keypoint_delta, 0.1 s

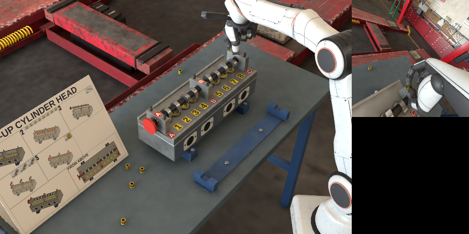R 204 992 1410, 0 100 0, 19 0 98, 0, tips 12 54 155, 36 74 156, 9 63 99, -14 58 88, -31 58 80. Base. Camera 1178, 0 68 73, 100 0 0

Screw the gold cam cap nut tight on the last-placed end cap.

R500500501t507504498i497496498m500500499r500499500l501500500
